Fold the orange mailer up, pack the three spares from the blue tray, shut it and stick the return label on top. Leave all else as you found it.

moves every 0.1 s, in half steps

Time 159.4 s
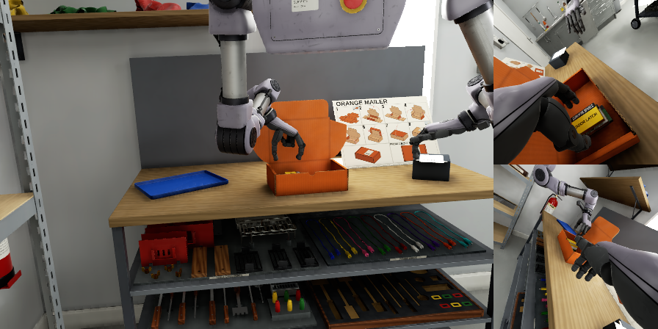C513 R633571545471595515415467542000t556604574i523578625m505573629r487574621l460602603e643533457 L533572581500600500401500487063t515492624i524414626m505414626r489460566l473462559e493542505

R455488443506538505500 L491460439505490486500
R452486443506538505500 L478480430506482476500
R452484446507538507500 L472486427509480470500
R455486446507536507500 L477488429508480469500
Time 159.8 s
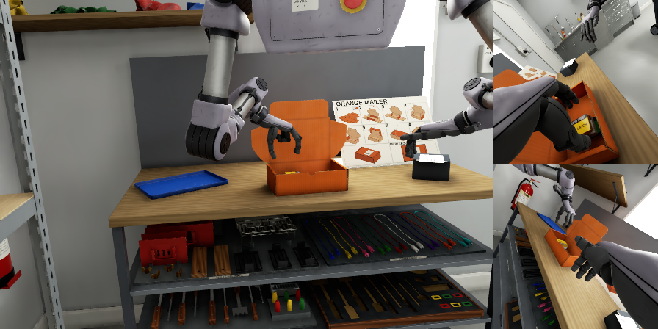C513 R624568533473593527432462563000t556604574i523578625m505573629r487574621l460602603e643527430 L529567567517598507405518476063t515492624i524414626m505414626r489460566l473462559e477541488

R456486448507536507500 L478488430508480469500
R453486448506536508500 L477490429509478467500
R450486448507538507500 L475490424509478467500
R458488452506534505500 L477490431509480470500
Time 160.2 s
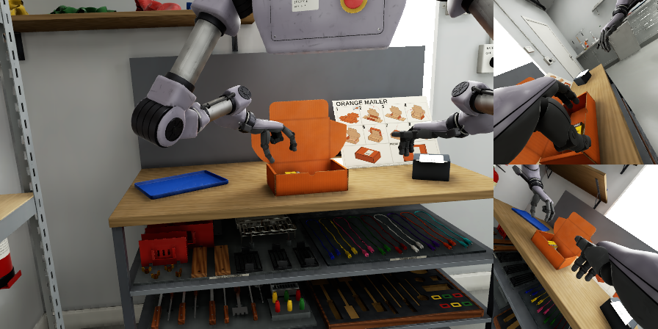C513 R614564522477590538453456577000t556604574i523578625m505573629r487574621l460602603e632521409 L525565551537591516416540463063t515492624i524414626m505414626r489460566l473462559e453526467

R477494472503520503500 L486494462505488483500
hold
hold
R501500501
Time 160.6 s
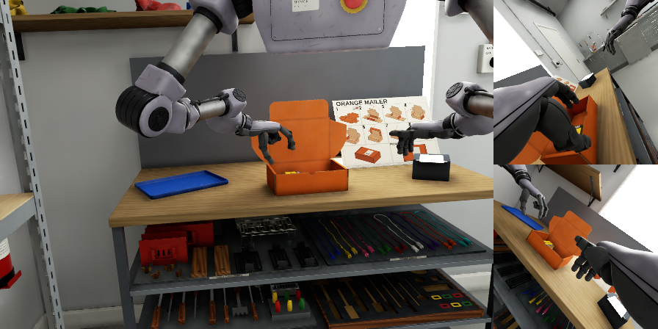C513 R612564520479589540458455579000t556604574i523578625m505573629r487574621l460602603e623519403 L525564549541589519420545461063t515492624i524414626m505414626r489460566l473462559e447520462

R499500499500500500500
hold
Lt506497501i500495500m500499500
Lt532480499i502484498m500487501r500501508l500500502
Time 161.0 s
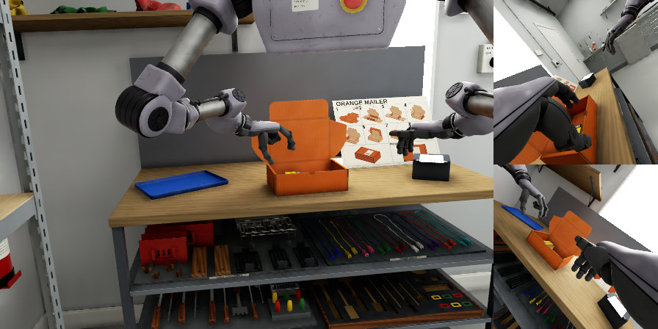C513 R612564520479589540458455579000t556604574i523578625m505573629r487574621l460602603e623519403 L524564549541589519420545461063t518491625i524411626m505413626r489460566l473462559e447520462

Lt552456486i504461487m500469500r500489536l500500516
Lt549434467i505456478m500451489r496445553l495475541
Lt516426454i504462476m500448477r492402527l486431534
Lt487442462m500465478r492411499l483417507
